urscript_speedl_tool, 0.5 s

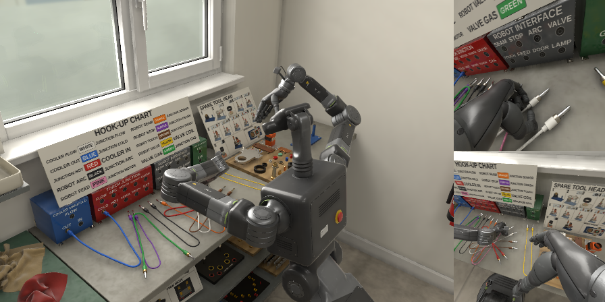R 184 643 1508, -15 79 -60, -70 34 63, 96, tips 15 -12 123, 21 106 124, 4 106 125, -13 107 122, -28 104 102. L -111 978 1432, 3 97 22, 98 1 -18, 8, tips 17 -30 106, 18 -64 108, 6 -44 74, -10 -40 66, -21 -39 59. Base. Camera 974, 1 47 88, 100 -2 0

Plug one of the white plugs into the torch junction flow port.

speedl(in_tool([0.000, 0.000, 0.000, 0.00, 0.00, 0.00]), a=5) # right
rq_move(0) # right
set_thumb([0.000, 0.000, 0.000]) # right
set_index([0.000, 0.000, 0.000]) # right
set_middle([0.000, 0.000, 0.000]) # right
set_ring([0.000, 0.000, 0.000]) # right
set_little([0.000, 0.000, 0.000]) # right
speedl(in_tool([0.000, 0.000, -0.005, 0.05, -0.01, -0.20]), a=5) # left
rq_move(233) # left
set_thumb([0.000, 0.000, 0.000]) # left
set_index([0.000, 0.000, 0.000]) # left
set_middle([-0.002, -0.001, 0.002]) # left
set_ring([0.000, 0.000, 0.000]) # left
set_little([0.000, 0.000, 0.000]) # left
set_base([0.000, 0.000, 0.000])
